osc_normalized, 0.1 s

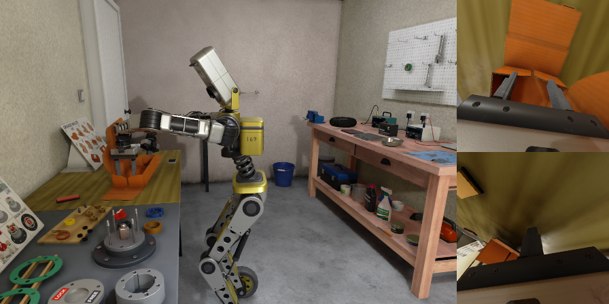R 541 -274 25, 0 59 -81, -56 -67 -49, 0. L 517 126 80, -1 0 -100, 100 1 -1, 61. Base. Camera -22 1437 514, 4 -97 -24, -100 -4 -1

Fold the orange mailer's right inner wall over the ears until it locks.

[0.000, 0.047, 0.051, 0.027, -0.090, 0.059, 0.97, -0.001, -0.026, 0.001, 0.000, 0.000, 0.000, -0.14, 0.000, 0.000, 0.000]
